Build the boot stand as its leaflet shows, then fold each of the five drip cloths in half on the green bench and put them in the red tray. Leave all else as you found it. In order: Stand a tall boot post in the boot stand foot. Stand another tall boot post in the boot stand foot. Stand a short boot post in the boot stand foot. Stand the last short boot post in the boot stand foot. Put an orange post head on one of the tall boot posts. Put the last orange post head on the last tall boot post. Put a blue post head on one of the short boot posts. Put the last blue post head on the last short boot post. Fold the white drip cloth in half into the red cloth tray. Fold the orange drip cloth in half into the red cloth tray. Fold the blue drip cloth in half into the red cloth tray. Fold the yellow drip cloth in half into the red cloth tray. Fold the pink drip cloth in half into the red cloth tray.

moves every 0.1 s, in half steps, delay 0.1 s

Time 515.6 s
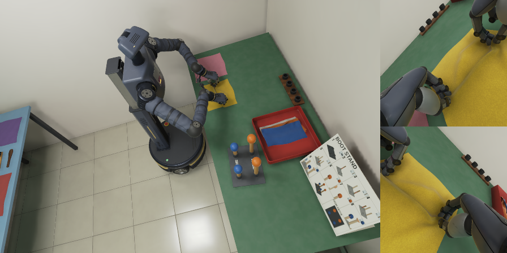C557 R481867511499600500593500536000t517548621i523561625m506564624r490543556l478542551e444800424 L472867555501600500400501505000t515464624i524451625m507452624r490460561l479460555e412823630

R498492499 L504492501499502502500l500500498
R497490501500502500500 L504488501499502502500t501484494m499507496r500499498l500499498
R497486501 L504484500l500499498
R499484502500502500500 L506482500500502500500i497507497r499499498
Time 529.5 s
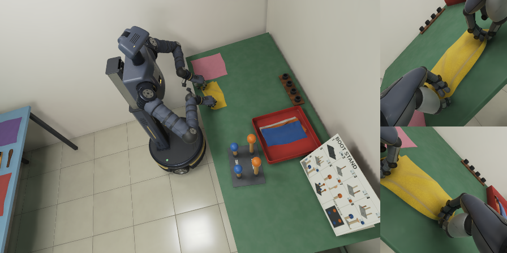C557 R462866507507600501592493538000t517548621i523561625m506563624r490543556l478542551e437805417 L447867551505600501400505504006t515463625i524441626m507443625r490460566l479461559e404828631

L506504500t500495500i500508499m500505500
L509504499t500495500m500505500
L509504499499502502500t500494500i499502499m500505500
L511504500t500493499m500505500
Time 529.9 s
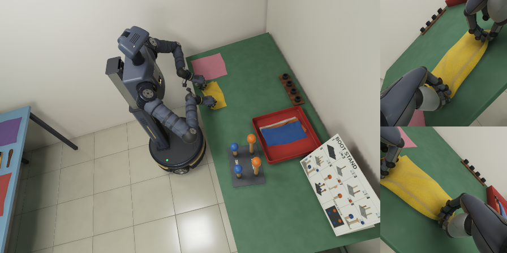C557 R462865507507600501592493538000t517548621i523561625m506563624r490543556l478542551e437805417 L448867550506600501400506504000t515460625i524448626m507449626r490460566l479461559e404829630

L511504500499500504500i499503499m499502499
L510504502t501487495i499506498m499504497r500500498l500500499
L506502500501500503500t502481492i498510497m499506496r500500497l500500497
Lt503480491i498509497m499507496
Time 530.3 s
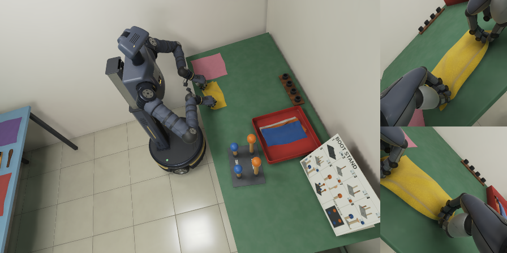C557 R462866507507600501592493538000t517548621i523561625m506563624r490543556l478542551e437805417 L449867550503600500400503504000t515458625i523451625m506451625r490460565l479461559e405828630

Lr500500497
Lr500500497l501499498
Lt502483493l501499498
Lr500500497l501499498
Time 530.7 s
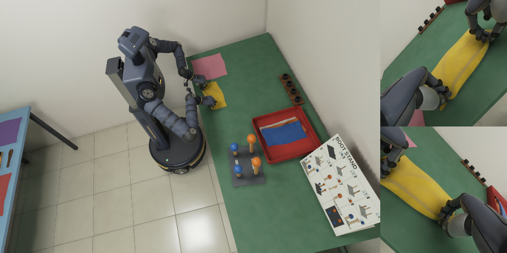C557 R462865507507600501592493538000t517548621i523561625m506563624r490543556l478542551e437805417 L450867550503600501400503504000t515456624i524451625m505452624r490460561l479460555e405828630

Ll500500498
hold
L500496500t501491496i499501499m501500498r500500501l501500500
L500492500499500497500t500507500i500491501m501489501r500500502l500500502
L496486499t500515500i500483500m501485501r500499505l500501506
L492482499501500496500t500517501i500483500m500483502l500501505
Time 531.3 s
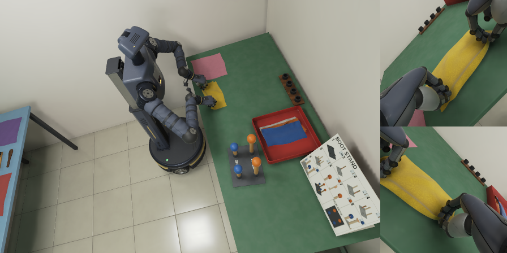C557 R462865507507600501592493538000t517548621i523561625m506563624r490543556l478542551e437805417 L450867550503600501400503504000t515456624i524450625m506451624r490460560l479460554e405828630

L490482498501500496500t500514501m500488501r500499503l500501504
L490486498500500496500t500507500r500500502
L492490499500500496500
L494494500502500494500
